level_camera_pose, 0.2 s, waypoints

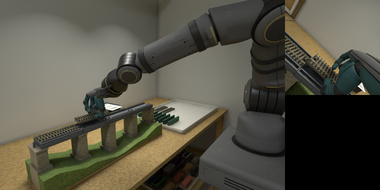R -161 189 526, -22 97 11, -74 -24 62, 13, tips 15 19 91, 15 57 92, 4 33 54. Base. Camera 1181, 0 23 97, 100 1 0
R460547381478597511426476562013t500500500i500500500m500500500 B500500500

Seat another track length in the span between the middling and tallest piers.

R460549381477597512425475561000t500508497i501492497
